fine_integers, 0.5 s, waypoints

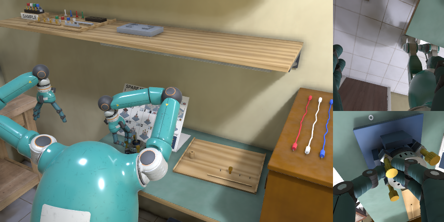R 360 -20 980, 15 -28 -95, 90 -36 25, 8, tips 0 -12 145, 12 12 146, -12 14 147. L 319 341 1095, 0 0 -100, 0 -100 0, 126, tips 0 75 145, 12 -74 147, -12 -74 147. Camera -834 -500 1815, 86 20 -46, 22 -98 0
35994,-2015,98008,23616,15475,-395,802,0,-1239,14483,1152,1189,14617,-1152,1358,14692,31949,34141,109479,31415,3,3,12610,0,7514,14545,1151,-7404,14655,-1152,-7405,14655

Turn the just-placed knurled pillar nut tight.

36207,-1943,97985,28569,-402,2239,0,0,-439,14183,1151,589,14417,-1152,462,14279,31982,34151,109468,31416,-6,-1,12610,0,7514,14544,1152,-7404,14655,-1151,-7405,14655
